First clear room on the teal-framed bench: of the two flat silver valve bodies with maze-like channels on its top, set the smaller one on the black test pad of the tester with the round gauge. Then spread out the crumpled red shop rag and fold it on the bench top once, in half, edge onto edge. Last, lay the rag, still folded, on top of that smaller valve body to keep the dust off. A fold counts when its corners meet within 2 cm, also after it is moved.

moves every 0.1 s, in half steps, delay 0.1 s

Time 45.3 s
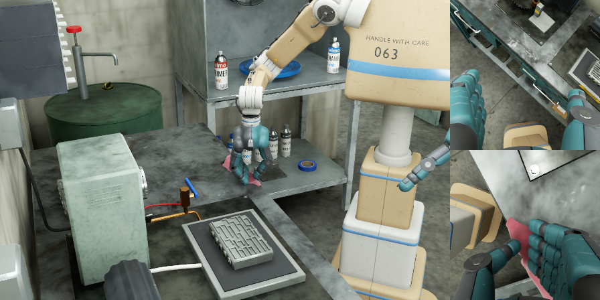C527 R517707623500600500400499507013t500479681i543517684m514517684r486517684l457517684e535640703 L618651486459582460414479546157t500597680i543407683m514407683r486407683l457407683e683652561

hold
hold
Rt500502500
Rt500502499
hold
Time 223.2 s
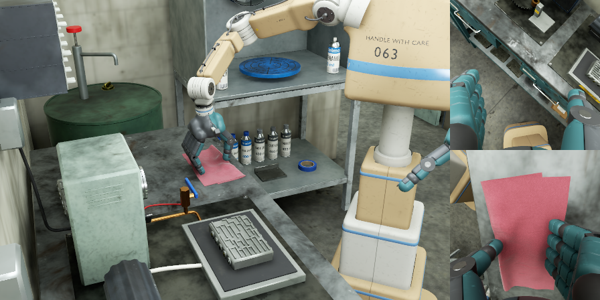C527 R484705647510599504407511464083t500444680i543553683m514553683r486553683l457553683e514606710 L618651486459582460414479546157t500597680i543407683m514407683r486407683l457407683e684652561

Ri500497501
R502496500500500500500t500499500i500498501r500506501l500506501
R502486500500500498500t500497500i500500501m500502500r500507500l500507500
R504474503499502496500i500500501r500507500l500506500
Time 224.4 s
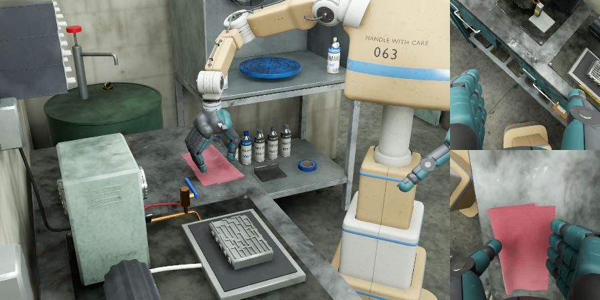C527 R487698634502600500406502465088t500442680i543556684m514556684r486556684l457556684e512604708 L618651486459582460414479546157t500597680i543407683m514407683r486407683l457407683e684652560

hold
hold
hold
R508498499t500496500i500504500m500504500r500504500l500504500
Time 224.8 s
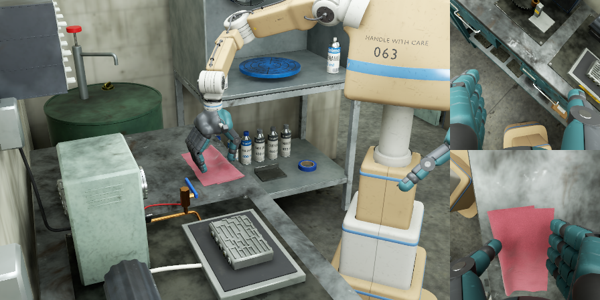C527 R487698634501600499406501465088t500442680i543556684m514556684r486556684l457556684e512605708 L618651486459582460414479546157t500597680i543407683m514407683r486407683l457407683e684652560

R513500496t500490500i500509500m500509500r500509500l500509500
R515502494500498502500t500485500i500514500m500514500r500514500l500514500
R515502494t500483500i500516500m500516500r500516500l500516500
R515502494500500502500
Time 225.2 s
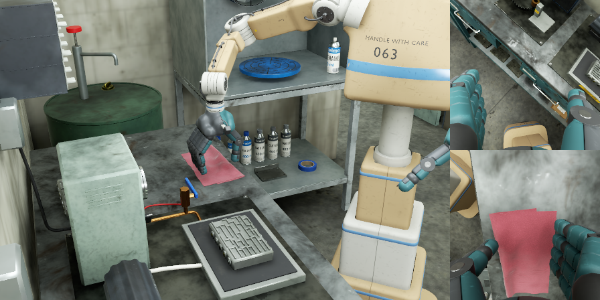C527 R490699632501600499407500464107t500433681i543566684m514566684r486566684l457566684e513607708 L618651486459582460414479546157t500597680i543407683m514407683r486407683l457407683e684652560

R513502494
R513502494500500502500
R513504492
R513504494
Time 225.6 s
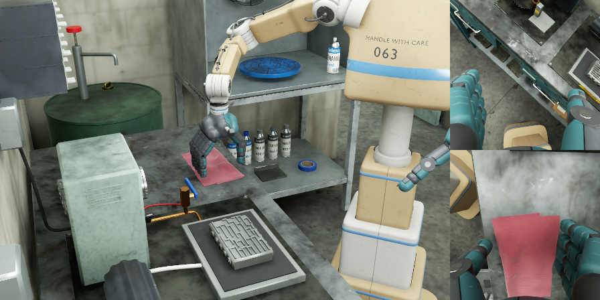C527 R492700631500600499407499464125t500423681i543574684m514574684r486574684l457574684e515611708 L618651486459582460414479546157t500597680i543407683m514407683r486407683l457407683e684652560

R513506496
R512510498500500502500
R511514498
R508518499
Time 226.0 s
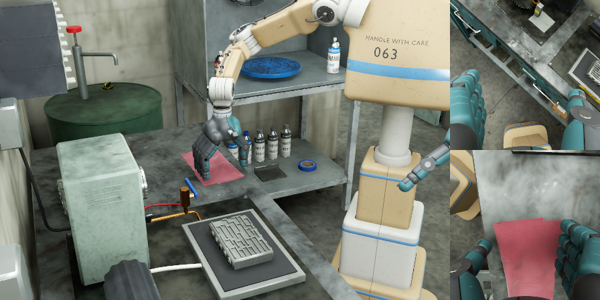C527 R494703630499600499407499464126t500423681i543575684m514575684r486575684l457575684e517616707 L618651486459582460414479546157t500597680i543407683m514407683r486407683l457407683e684652560

R504520501
hold
R502500500
hold
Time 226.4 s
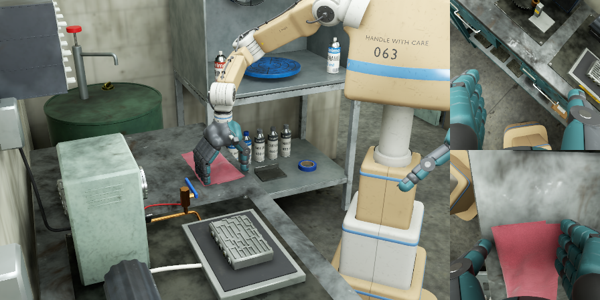C527 R494706629499600499407499464126t500423681i543575684m514575684r486575684l457575684e520622707 L618651486459582460414479546157t500597680i543407683m514407683r486407683l457407683e684652561

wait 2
R504498503
R502500502
R502502500
R502500500
hold
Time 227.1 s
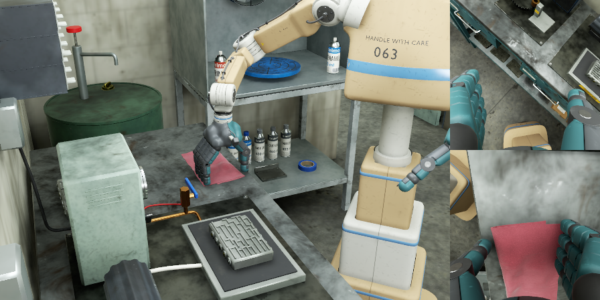C527 R494707629499600499407499464126t500423681i543575684m514575684r486575684l457575684e521622706 L618651486459582460414479546157t500597680i543407683m514407683r486407683l457407683e684652561

hold
R502498502502500500500
R502502500503500496500
R502502500503500496500
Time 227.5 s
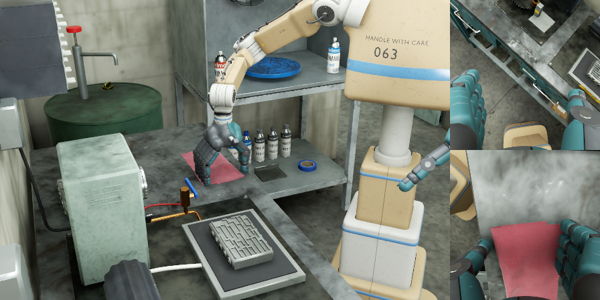C527 R494707629499600500407499464126t500423680i543575684m514575684r486575684l457575684e521623706 L619651486459582460414479546157t500597680i543407683m514407683r486407683l457407683e684652561

Rt500499500
hold
R504500503
hold
hold
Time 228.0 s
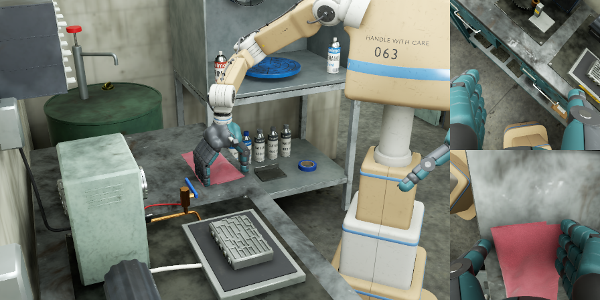C527 R494707629499600500407500464127t500422680i543575684m514575684r486575684l457575684e521624705 L618651486459582460414479546157t500597680i543407683m514407683r486407683l457407683e684652561

Rt500501500
Rt500507501i500497500m500497500r500497500l500497500
Rt500517502i500493501m500493501r500493501l500493501
R504498503t500526501i500489501m500489501r500489501l500489501
Rt500524501i500490501m500490501r500490501l500490501
Rt500492498i500502499m500502499r500502499l500502499
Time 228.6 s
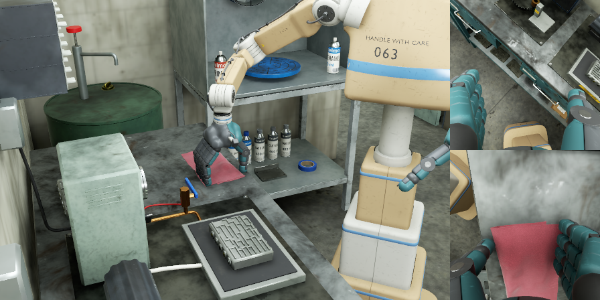C527 R494707629500600501407500464112t500432682i543570684m514570684r486570684l457570684e521623705 L619651486459582460414479546157t500597680i543407683m514407683r486407683l457407683e684652561

Rt500483498i500507499m500507499r500507499l500507499
R502500502t500478498i500508499m500508499r500508499l500508499
Rt500483497i500506499m500506499r500505499l500506499
Rt500490498r500503499
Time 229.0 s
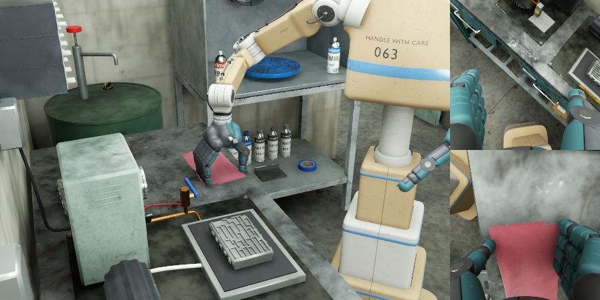C527 R494707629500600501407501464118t500427681i543572684m514572684r486572684l457572684e521623705 L618651486459582460414479546157t500597680i543407683m514407683r486407683l457407683e684652561

Rt500501500i500499500m500499500r500499500l500499500
Rt500515502i500494501m500494501r500494501l500494501
Rt500507501i500495501m500495501r500495501l500495501
Rt500512502i500494501m500494501r500494501l500494501
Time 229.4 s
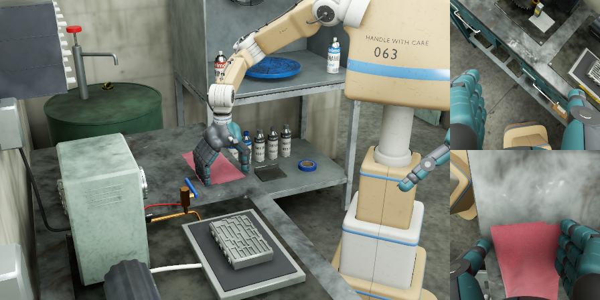C527 R494707630500600501407501464124t500423680i543573683m514573683r486573683l457573683e521623705 L618651486459582460414479546157t500597680i543407683m514407683r486407683l457407683e684652561

Rt500500499i500499500m500499500r500499500l500499500
Rt500508500i500497500m500497500r500497500l500497500
R502500502t500500499i500499500m500499500r500499500l500499500
Rt500505500i500498500m500498500r500498500l500498500
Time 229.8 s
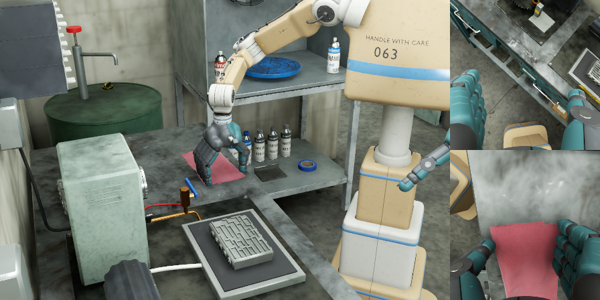C527 R494707629500600501407500464113t500430681i543569684m514569684r486569684l457569684e521623705 L618651486459582460414479546157t500597680i543407683m514407683r486407683l457407683e684652561

Rt500514500i500493500m500493500r500493500l500493500
Rt500517500i500492500m500492500r500492500l500492500
Rt500522499i500489500m500489500r500489500l500489500
Rt500516499i500490500m500490500r500490500l500490500
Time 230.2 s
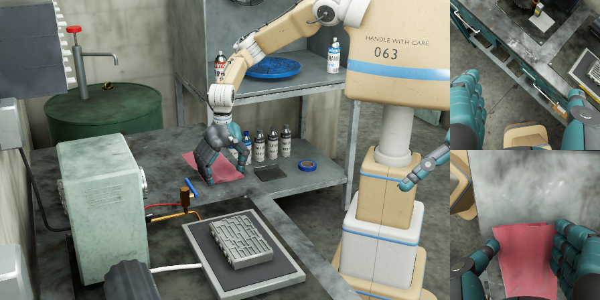C527 R494707629500600501407500464096t500441681i543563684m514563684r486563684l457563684e521623705 L619651486459582460414479546157t500597680i543407683m514407683r486407683l457407683e684652561

R502498502t500509499i500494500m500494500r500494500l500494500
Rt500497500i500499500m500499500r500499500l500499500
Rt500487501i500504500m500504500r500504500l500504500
Rt500484501i500505500m500505500r500505500l500505500
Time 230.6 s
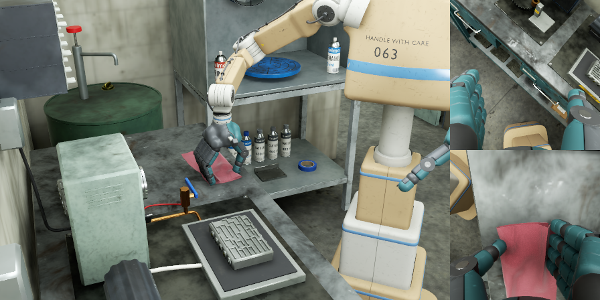C527 R494707629500600500407500464083t500448680i543557684m514557684r486557684l457557684e521623705 L618651486459582460414479546157t500597680i543407683m514407683r486407683l457407683e684652561

Rt500486500i500505500m500505500l500505500
Rt500488500
Rt500493499
Rt500498500i500502500m500502500l500502500
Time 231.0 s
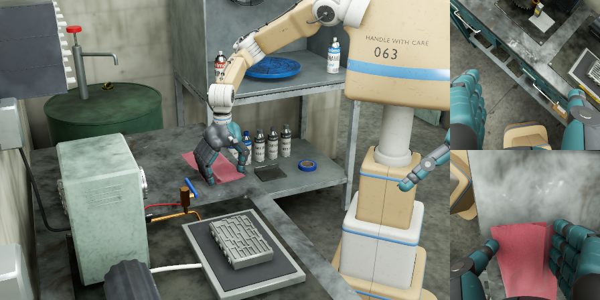C527 R494707629500600501407500464100t500436681i543561684m514561684r486561684l457561684e521623705 L618651486459582460414479546157t500597680i543407683m514407683r486407683l457407683e684652561

Rt500501500
Rt500501500i500501500m500501500l500501500
Rt500504500i500498500m500498500r500498500l500498500
Rt500508500i500496500m500496500r500496500l500496500
Rt500510500i500495500m500495500r500495500l500495500
Rt500507500
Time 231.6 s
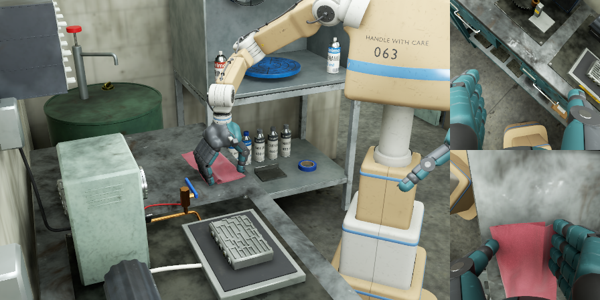C527 R494707629500600501407500464097t500438680i543560683m514560683r486560683l457560683e521623705 L618651486459582460414479546157t500597680i543407683m514407683r486407683l457407683e684652561

Ri500496500m500496500r500496500l500496500
Ri500496500m500496500r500496500l500496500
R502490500500500500500
R504472501500500498500t500498500i500501500m500501500r500501500l500501500
R503456507t500494500i500505500m500505500r500505500l500505500
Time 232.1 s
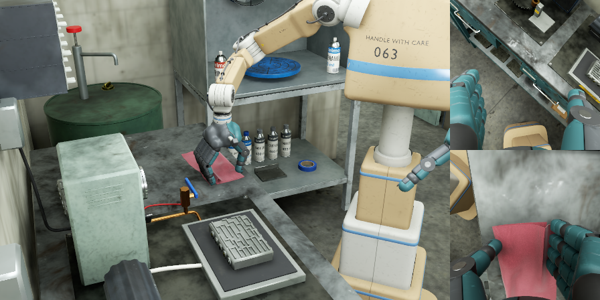C527 R494707629500600500407500464087t500443680i543556683m514556683r486556683l457556683e520623705 L618651486459582460414479546157t500597680i543407683m514407683r486407683l457407683e684652561

R502452523500498498500t500491500i500508500m500508500r500508500l500508500
R503460543503496496500
R503474567503494494500
R502486585503492494500
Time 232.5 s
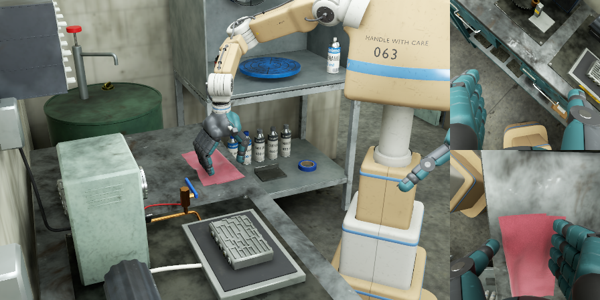C527 R495698635502600502407503462100t500436681i543562683m514562683r486562683l457562683e513601711 L618651486459582460414479546157t500597680i543407683m514407683r486407683l457407683e684652561

R501490591501492492500
R501490589501494492500
R500490587503494492500
R501490577503494494500
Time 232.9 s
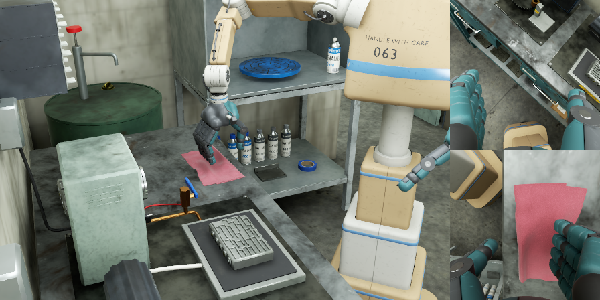C527 R495697652507600503410508458103t500434680i543563683m514563683r486563683l457563683e510579712 L619651486459582460414479546157t500597680i543407683m514407683r486407683l457407683e684652560

R502492561503496496500
R503492543503496496500
R503492521
hold
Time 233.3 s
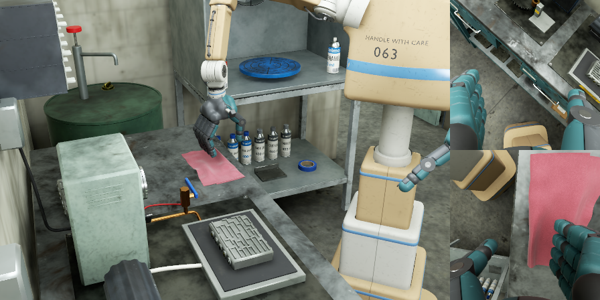C527 R495696666511599505412512455103t500434680i543563683m514563683r486563683l457563683e506560701 L618651486459582460414479546157t500597680i543407683m514407683r486407683l457407683e684652560

hold
hold
hold
R504492503
R506490503
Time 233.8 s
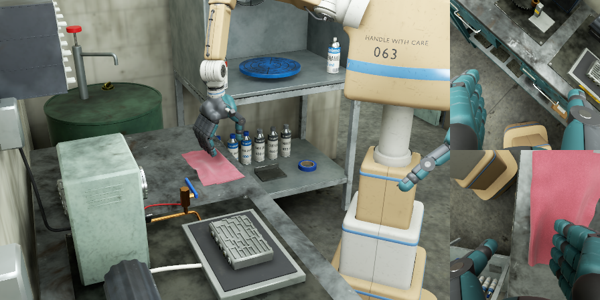C527 R495696666511599506412512455103t500434680i543563683m514563683r486563683l457563683e506560701 L618651486459582460414479546157t500597680i543407683m514407683r486407683l457407683e684652560

hold
hold
hold
hold
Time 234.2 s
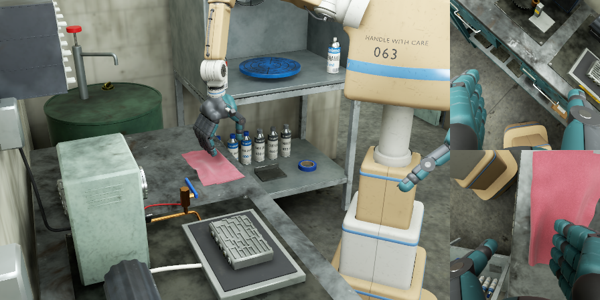C527 R495696666511599506412512455103t500434680i543563683m514563683r486563683l457563683e505558699 L618651486459582460414479546157t500597680i543407683m514407683r486407683l457407683e684652560

R504502513500502502500
R506514523
R508522528500502502500
R508522526500502502500
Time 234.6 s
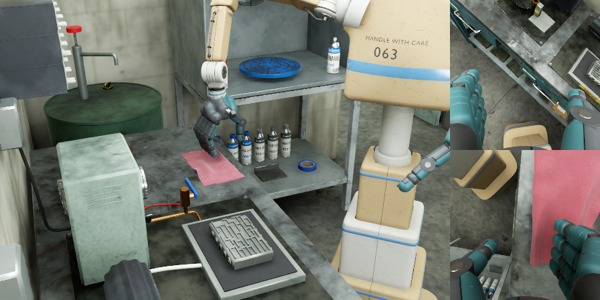C527 R495699668511599505411512455103t500434680i543563683m514563683r486563683l457563683e508562705 L618651486459582460414479546157t500597680i543407683m514407683r486407683l457407683e684652560

R511516520500502502500
R514508514
R516502511
R519498509
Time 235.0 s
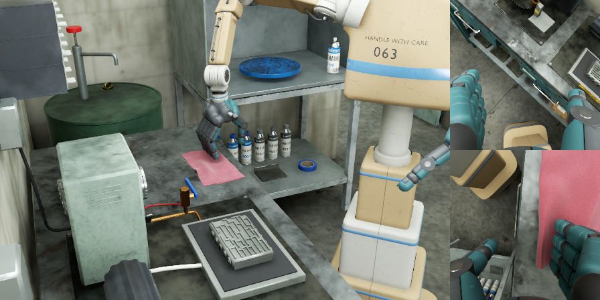C527 R497703672510599505411511456103t500434680i543563683m514563683r486563683l457563683e512571714 L618651486459582460414479546157t500597680i543407683m514407683r486407683l457407683e684652560

R519496509
R519494507
R519494507
R521496510
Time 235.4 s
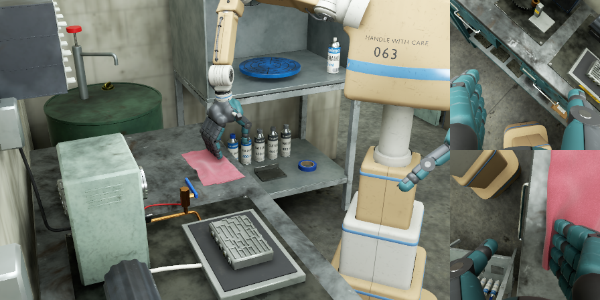C527 R500703674510599505411511456103t500434680i543563683m514563683r486563683l457563683e512569714 L618651486459582460414479546157t500597680i543407683m514407683r486407683l457407683e684652560

R521496510
R519496507
hold
R506494503
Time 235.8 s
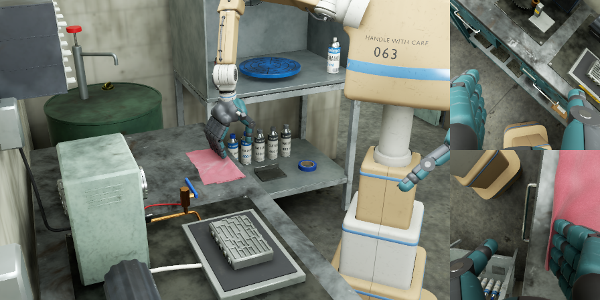C527 R504703675510599505411511456103t500434680i543563683m514563683r486563683l457563683e512567713 L618651486459582460414479546157t500597680i543407683m514407683r486407683l457407683e684652560

hold
hold
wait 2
R504498503
R502498502
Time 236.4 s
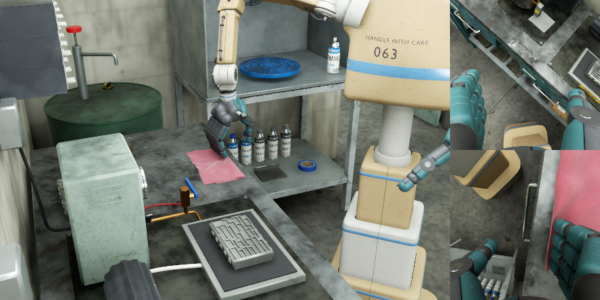C527 R504703675510599505411511456103t500434680i543563683m514563683r486563683l457563683e512567713 L618651486459582460414479546157t500597680i543407683m514407683r486407683l457407683e684652560

hold
hold
hold
R510498500
R516500501
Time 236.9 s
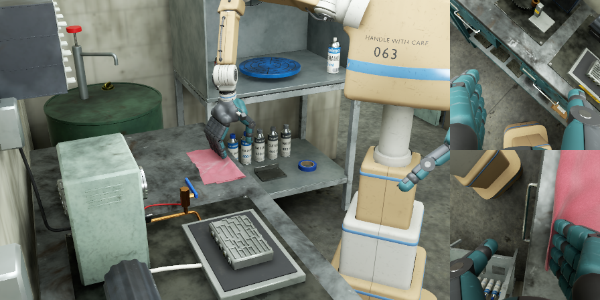C527 R504703675510599505411511456103t500434680i543563683m514563683r486563683l457563683e512568714 L618651486459582460414479546157t500597680i543407683m514407683r486407683l457407683e684652560

R517502505
R515502507
hold
hold
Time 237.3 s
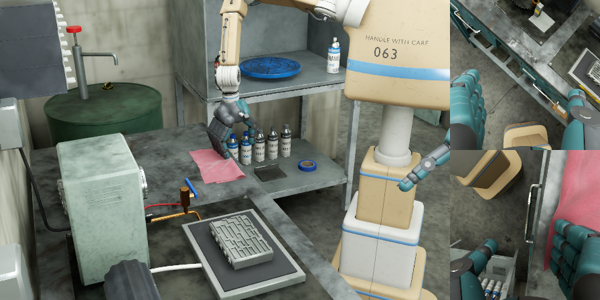C527 R507705676510599505411511456103t500434680i543563683m514563683r486563683l457563683e514571717 L619651486459582460414479546157t500597680i543407683m514407683r486407683l457407683e684652560

hold
hold
R502498502
hold
R504500503
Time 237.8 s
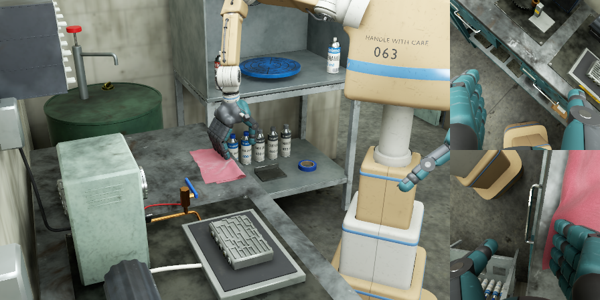C527 R507705675510599505411511456103t500434680i543563683m514563683r486563683l457563683e515571718 L618651486459582460414479546157t500597680i543407683m514407683r486407683l457407683e684652560

Rl500499500
Ri500499500
hold
hold
